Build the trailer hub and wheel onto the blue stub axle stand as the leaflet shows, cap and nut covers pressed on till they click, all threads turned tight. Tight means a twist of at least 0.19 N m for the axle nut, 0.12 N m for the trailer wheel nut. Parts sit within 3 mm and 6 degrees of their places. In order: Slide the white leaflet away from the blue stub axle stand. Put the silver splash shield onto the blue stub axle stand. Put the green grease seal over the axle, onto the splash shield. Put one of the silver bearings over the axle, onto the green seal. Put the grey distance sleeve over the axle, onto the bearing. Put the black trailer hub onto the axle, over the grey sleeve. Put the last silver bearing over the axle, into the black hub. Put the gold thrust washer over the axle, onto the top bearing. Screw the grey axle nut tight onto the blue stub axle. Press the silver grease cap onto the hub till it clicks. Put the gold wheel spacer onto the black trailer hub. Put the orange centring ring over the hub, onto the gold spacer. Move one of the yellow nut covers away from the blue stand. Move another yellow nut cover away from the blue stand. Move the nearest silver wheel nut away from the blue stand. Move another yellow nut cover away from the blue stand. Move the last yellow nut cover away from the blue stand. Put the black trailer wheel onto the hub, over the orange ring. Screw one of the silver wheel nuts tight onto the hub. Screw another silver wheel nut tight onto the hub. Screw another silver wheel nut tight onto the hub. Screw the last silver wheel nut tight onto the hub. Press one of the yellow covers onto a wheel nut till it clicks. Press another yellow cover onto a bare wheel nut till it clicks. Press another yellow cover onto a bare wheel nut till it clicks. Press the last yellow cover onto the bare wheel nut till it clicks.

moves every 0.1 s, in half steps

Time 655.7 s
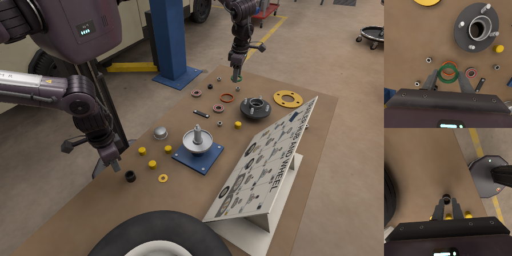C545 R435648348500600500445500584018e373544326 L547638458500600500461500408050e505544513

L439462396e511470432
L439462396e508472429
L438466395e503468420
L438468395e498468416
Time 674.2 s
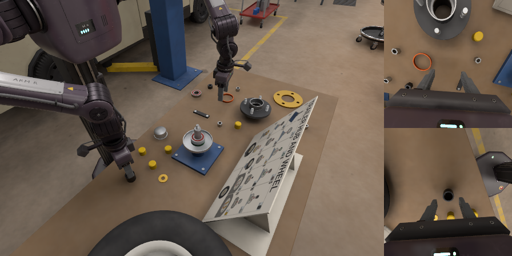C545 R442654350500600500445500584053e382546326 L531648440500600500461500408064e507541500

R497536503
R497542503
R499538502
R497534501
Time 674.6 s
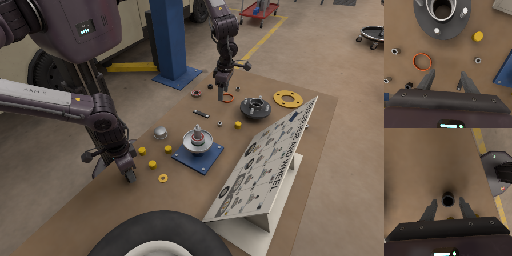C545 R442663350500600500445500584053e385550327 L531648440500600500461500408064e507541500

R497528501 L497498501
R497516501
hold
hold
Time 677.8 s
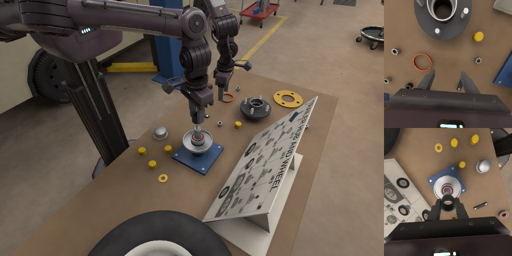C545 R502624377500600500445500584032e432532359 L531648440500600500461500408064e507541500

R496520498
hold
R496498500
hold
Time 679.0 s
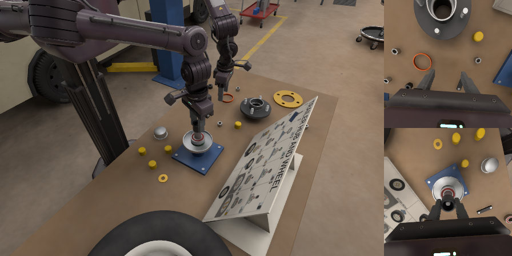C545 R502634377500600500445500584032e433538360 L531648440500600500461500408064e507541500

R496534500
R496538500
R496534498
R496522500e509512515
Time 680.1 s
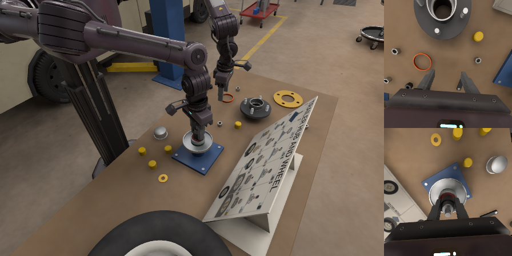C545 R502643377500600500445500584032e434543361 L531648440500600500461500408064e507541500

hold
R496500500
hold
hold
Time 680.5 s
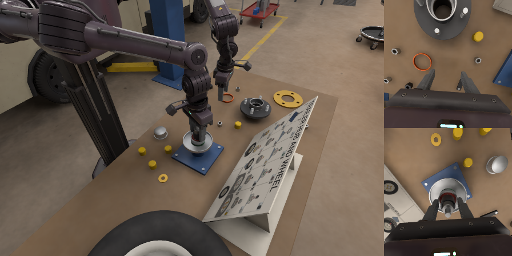C545 R502643377500600500445500584046e435543361 L531648440500600500461500408064e507541500

hold
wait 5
R496498500
hold
hold
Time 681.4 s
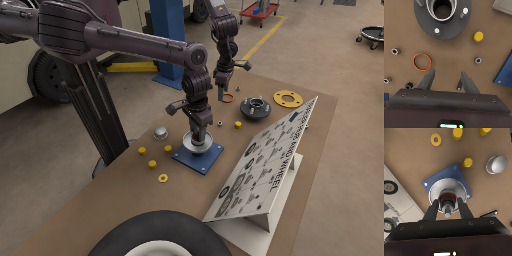C545 R502643377500600500445500584046e434543361 L531648440500600500461500408064e507541500

R496472498
R496444498
R496428500
R487428499
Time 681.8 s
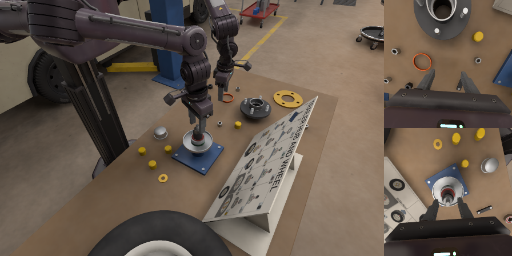C545 R502631377500600500445500584046e433537360 L531648440500600500461500408064e507541500

R468448488
R441474476
R413494465e441484436
R393506456e426486430
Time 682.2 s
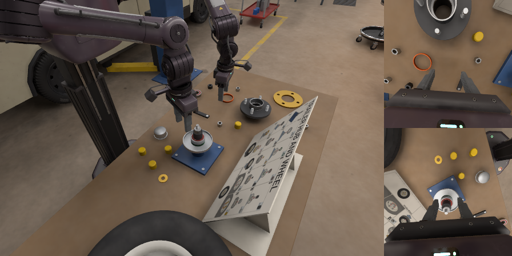C545 R488626371501600500445500584046e423531349 L531648440500600500461500408064e507541500

R383514454
R384518455
R386522455
R388524456
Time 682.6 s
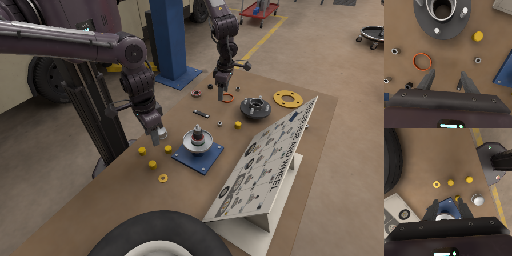C545 R463631360501600500445500584046e402532334 L531648440500600500461500408064e507541500

R388526456e404512461
R389528454e403510472
R388530456
R390534457e392542482
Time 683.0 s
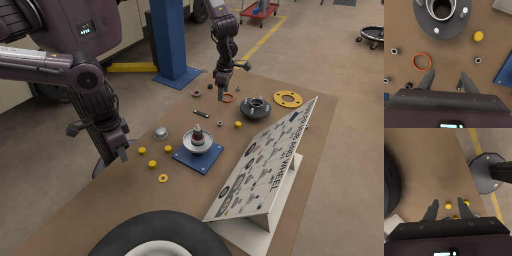C545 R439637351501600500445500584046e379535327 L531648440500600500461500408064e507541500

R392538458e388548491
R392544458e386548504
R401548462e398546513
R415548468e416538517
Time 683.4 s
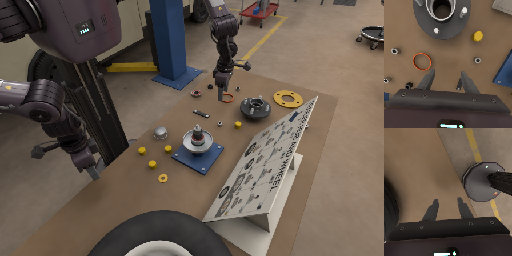C545 R417647342501600501445500584046e353546328 L531648440500600500461500408064e507541500

R442544478e450524513
R468534488e483510508
R488518497e501502498
Re505500498
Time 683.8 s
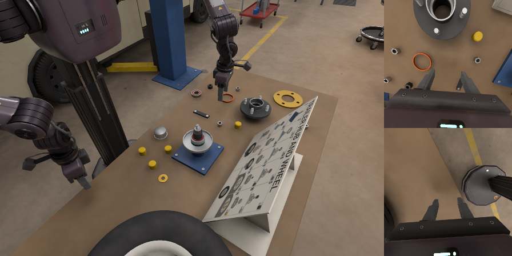C545 R410654339500600501445500583046e346549330 L531648440500600500461500408064e507541500

hold
R499498502
B501499501
B506496510
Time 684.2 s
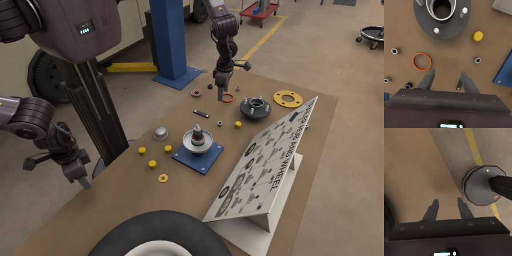C545 R411654339500600500445500583046e346549330 L531647440500600500461500408064e507541500

B516490527
B526484545
B533479556
B535478558
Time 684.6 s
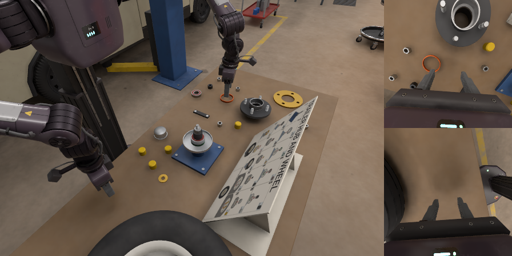C545 R434654331500600501434500575046e367549315 L539648448500600500474500403064e506541503

B533480553
R493496506 B525485542
R491494509498500499500 B514491525
hold
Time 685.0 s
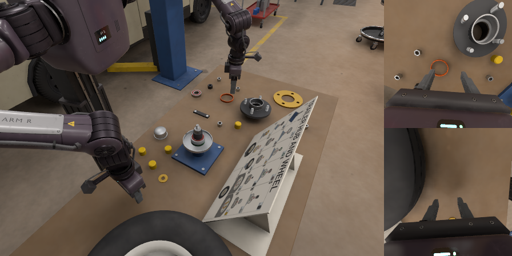C545 R452654326500600500426500567046e391549302 L544648454499600500485500401064e505541507

hold
hold
hold
hold
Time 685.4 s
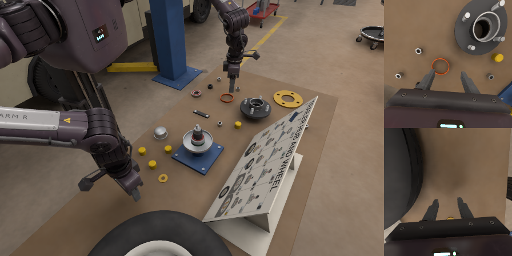C545 R451654327500600500426500567046e390549302 L543647455500600500485500401064e505541507

hold
hold
hold
L509484489500492500507
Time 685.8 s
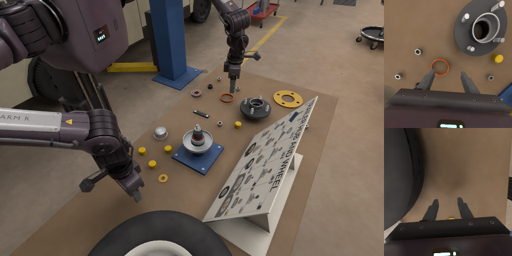C545 R451654327500600500426500567046e391549302 L543647454500600500485500401064e505541507

L530472472500484500515
L556470449500474500500
L573478430500468500516
L576488424500466500500
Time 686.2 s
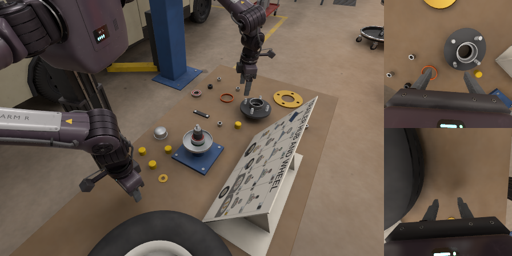C545 R451654327500600500426500567046e391549302 L557642442499600500506500400080e508542493

L570496433501468498500
L551504451499476497500
L531510470499486497500
L514508489501492498500
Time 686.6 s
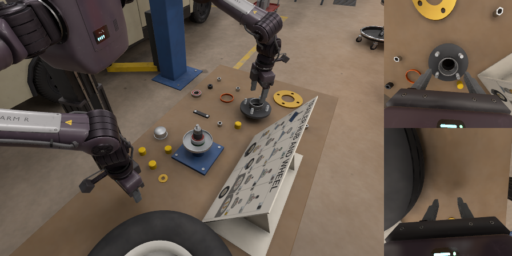C545 R451654327500600500426500567046e391549302 L567644431500600500522500402080e508548472

hold
hold
L498498504498500499500
L498498504
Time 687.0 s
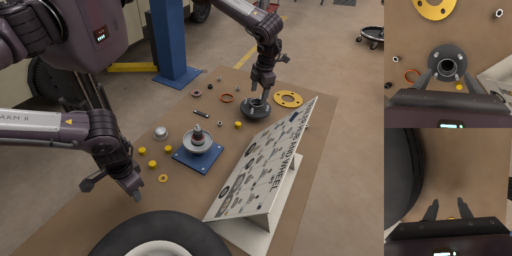C545 R451654327500600500426500567046e391549302 L567644431500600500523500403080e508549470

L498508505
L498528505
L498542505
L498544505
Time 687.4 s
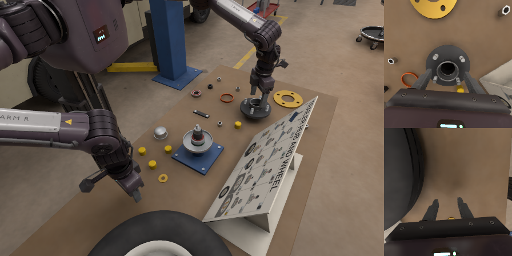C545 R451654327500600500426500567046e391549302 L568650432500600500523500403080e508553469

L498540505
L496536505
L497526503
L497510503
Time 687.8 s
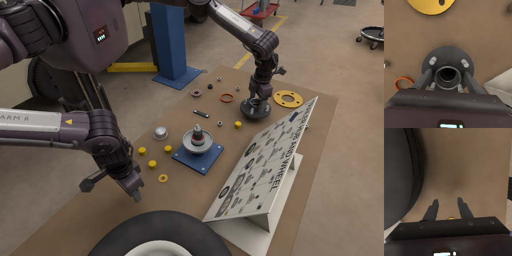C545 R451654327500600500426500567046e391549302 L568658432500600500522500403080e506558466

hold
L496498505500500500468
L496498505
hold
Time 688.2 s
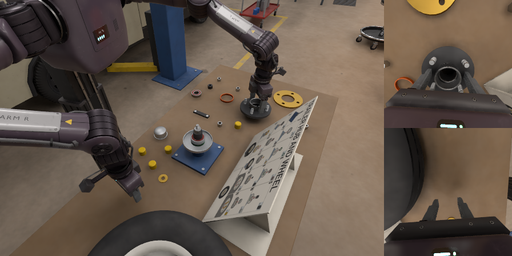C545 R451654327500600500426500567046e391549302 L568658432500600500522500403080e506559465

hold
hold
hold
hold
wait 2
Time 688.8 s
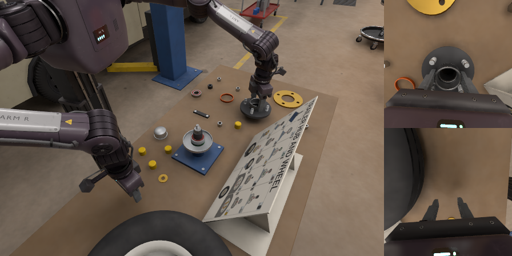C545 R451654327500600500426500567046e391549302 L568658432500600500522500403060e506559465

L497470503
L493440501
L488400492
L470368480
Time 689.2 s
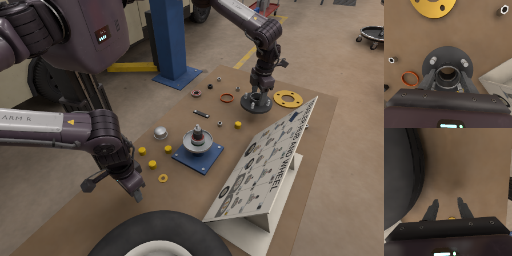C545 R452654327500600500426500567046e390549302 L567644430500600500522500403062e508551471

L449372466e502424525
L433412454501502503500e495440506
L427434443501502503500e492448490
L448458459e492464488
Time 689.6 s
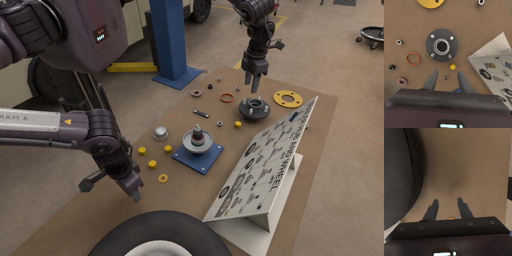C545 R451654327500600500426500567046e391549302 L553624419501600500521500402048e507535475

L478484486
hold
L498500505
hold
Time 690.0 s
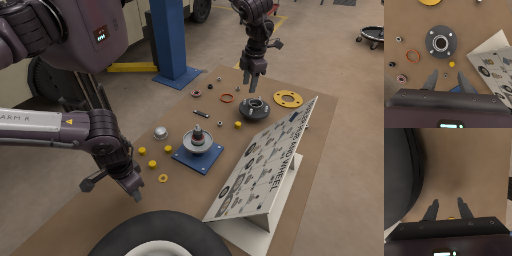C545 R451654327500600500426500567046e391549302 L552623419500600500522500402048e507533475

hold
L513502515500500500520
L531510529500500500532
L546534545
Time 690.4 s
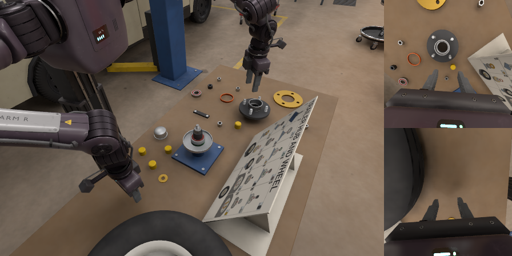C545 R451654327500600500426500567046e391549302 L555624421500600500522500402048e507534475

L551556552
L546570545
L531570529499502497500
L515556516
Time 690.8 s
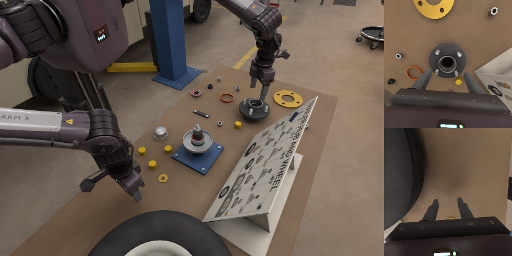C545 R451654327500600500426500567046e391549302 L566640430500600500521500402080e508544472

L503536508
L498518504
hold
hold
hold
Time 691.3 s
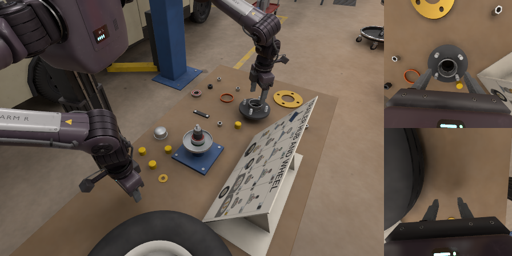C545 R451654327500600500426500567046e391549302 L566644430500600500521500402080e508547471

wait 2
L496498505
hold
L498498505
hold
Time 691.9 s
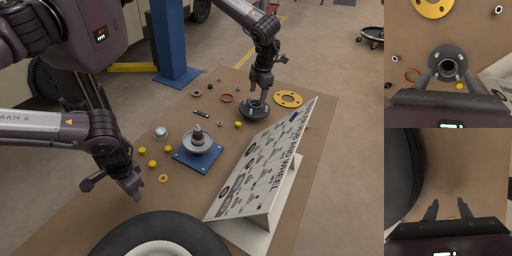C545 R451654327500600500426500567046e391549302 L566644431500600500521500402080e508547472

hold
L497520503
L498540504
L497546503
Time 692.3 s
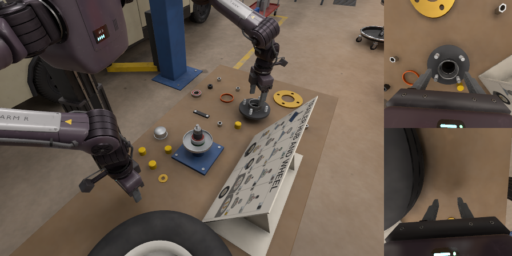C545 R451654327500600500426500567046e391549302 L566648431500600500521500402080e508550471

L497542503
L496538505
L497530503
L497516503
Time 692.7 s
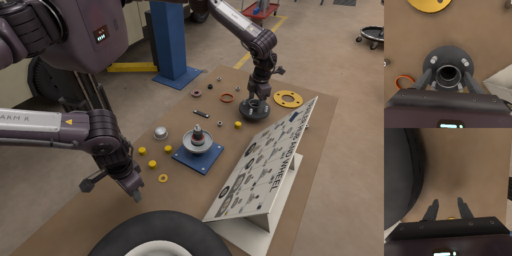C545 R451654327500600500426500567046e391549302 L566657431500600500521500402080e507556468

hold
L498498504
L498498504500500500468
L497498503
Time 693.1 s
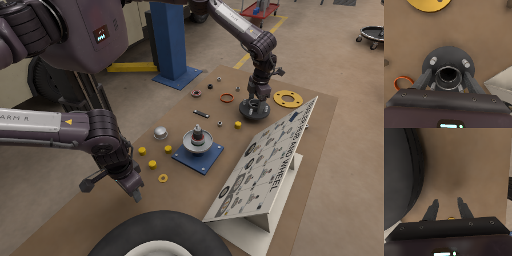C545 R451654327500600500426500567046e391549302 L566658431500600500521500402080e507557467

hold
hold
hold
hold
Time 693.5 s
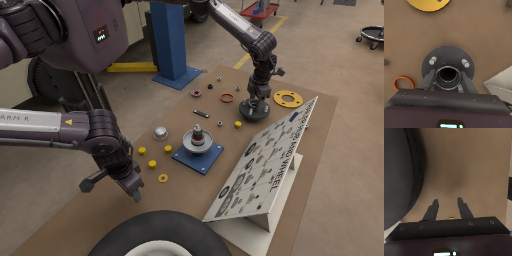C545 R451654327500600500426500567046e391549302 L566658431500600500521500402060e507557467

hold
hold
L496472505
L495442502
L488400492
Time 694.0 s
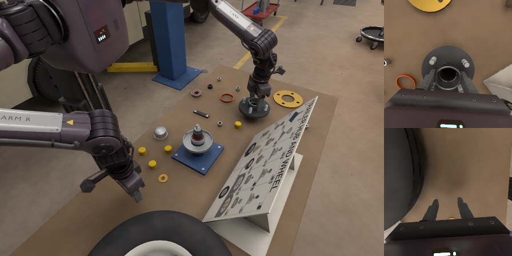C545 R452654327500600500426500567046e390549302 L566654431500600501521501402060e508553469

L471368481
L452368465
L438386452e495438502
L426408440e493450492
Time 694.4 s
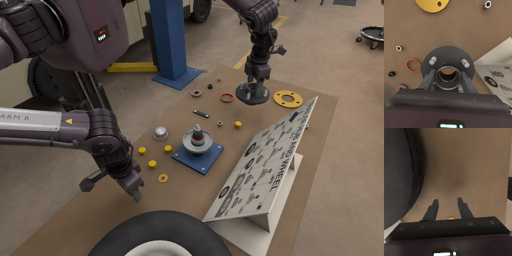C545 R451654327500600500426500567046e390549302 L557630424500600500521500402060e508538476

L422420434e489448482
L417428432e485448469
L413434430498502499500e482448463
L409442428e480454458
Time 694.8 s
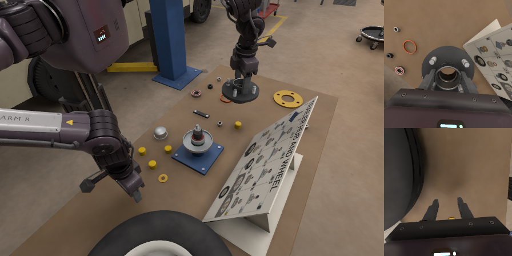C545 R451654327500600500426500567046e390549302 L540616409500600500520500402060e505527472

L408450428e475456445
L406460427e474468440
L407466425e475482438
L407476425499502502500e472488435
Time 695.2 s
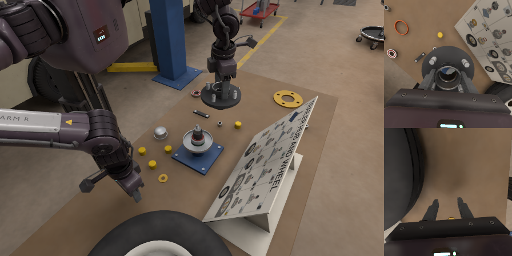C545 R451654327500600500426500567046e390549302 L520609392501600500520500402060e500520462

L409488428e467486432
L423504441e471496439
L442516458e480510452
L467526481e492522468
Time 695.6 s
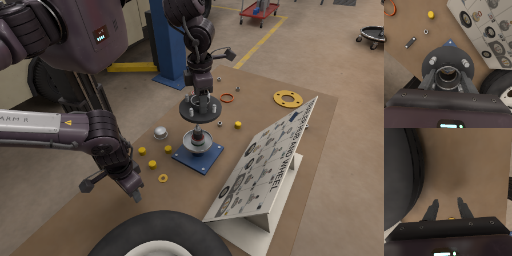C545 R451654327500600500426500567046e391549302 L505611379500600500519500402060e495520450

L490526498e499520482
L500512504e500512489
Le497502492
hold
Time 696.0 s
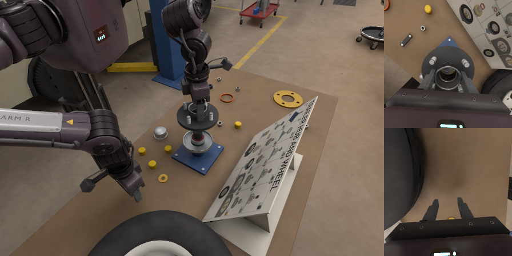C545 R452654327500600500426500567046e391549302 L503617377499600500520500402060e495523448

hold
hold
hold
L499490506
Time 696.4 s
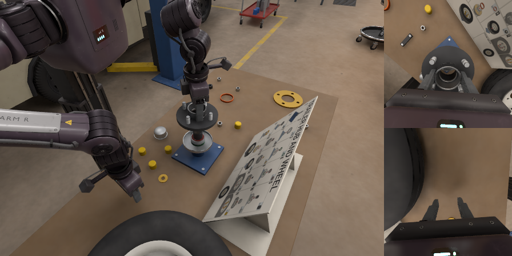C545 R451654327500600500426500567046e391549302 L502617376500600500519500402060e495523448

L499490506
hold
L498490504
hold
hold
